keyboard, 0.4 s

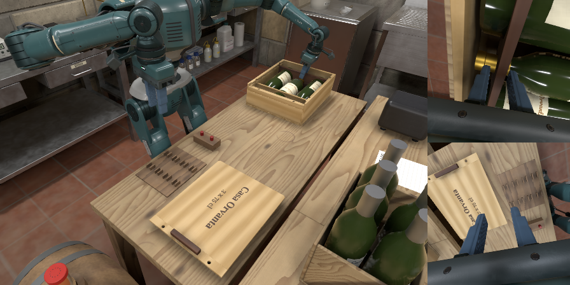R -140 392 626, -1 100 0, -66 0 75, 36. L 444 648 1320, -14 98 11, -61 0 -79, 26. Base. Camera 1537, 0 63 77, 100 0 0

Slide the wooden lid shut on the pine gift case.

R> d19 f61 s51 e21 L> r15
